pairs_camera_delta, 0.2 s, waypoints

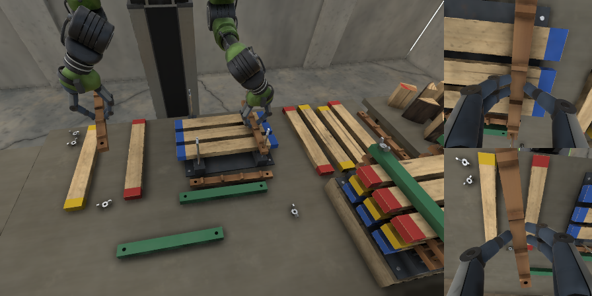R -364 -100 644, -2 66 75, 94 -25 25, 18, tips 0 -17 144, 12 18 146, -12 19 146. L 118 -95 805, -6 65 76, 98 -10 16, 18, tips 0 17 144, 12 -18 146, -12 -18 146. Base. Camera 629, 3 -66 -75

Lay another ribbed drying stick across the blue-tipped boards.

R: position x=+0 y=+0 z=+0 grip=-15 thumb thumb_x=+0 thumb_y=+18 thumb_z=-8 index index_x=+0 index_y=-23 index_z=-10 middle middle_x=+0 middle_y=-12 middle_z=-5 | L: position x=-1 y=+8 z=+9 rotation rx=-0.1 ry=+0.0 rz=+0.0 grip=-14 thumb thumb_x=+0 thumb_y=-5 thumb_z=-1 index index_x=+0 index_y=+5 index_z=-1 middle middle_x=+0 middle_y=+5 middle_z=-1 | base forward=+0 left=+0 turn_left=+0.0
